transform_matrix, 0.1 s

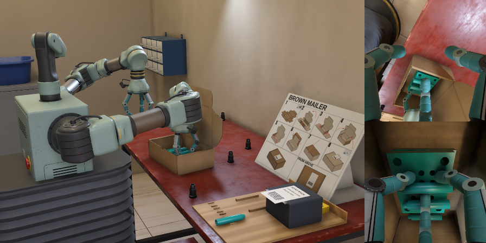R 524 82 43, 0 0 -100, -88 48 0, 36, tips 0 -26 146, 22 12 146, -24 14 146. L 440 311 170, 0 0 -100, 55 83 0, 67, tips 0 41 144, 36 -20 144, -36 -20 144. Base. Camera -209 -1326 604, 44 86 -26, 88 -47 -3
right matrix: -0.480 -0.877 0.004 0.524 -0.877 0.480 0.003 0.082 -0.005 -0.003 -1.000 0.043; gripper: 0.036; thumb: 0.000 -0.026 0.146; index: 0.022 0.012 0.146; middle: -0.024 0.014 0.146
left matrix: -0.834 0.552 0.001 0.440 0.552 0.834 -0.001 0.311 -0.001 0.000 -1.000 0.170; gripper: 0.067; thumb: 0.000 0.041 0.144; index: 0.036 -0.020 0.144; middle: -0.036 -0.020 0.144
base: 0.000 0.000 0.000

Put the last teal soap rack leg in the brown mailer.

right matrix: -0.480 -0.877 0.005 0.523 -0.877 0.480 0.002 0.082 -0.004 -0.003 -1.000 0.050; gripper: 0.038; thumb: 0.000 -0.027 0.147; index: 0.022 0.013 0.146; middle: -0.024 0.015 0.147
left matrix: -0.834 0.552 0.001 0.440 0.552 0.834 0.000 0.311 -0.001 0.000 -1.000 0.170
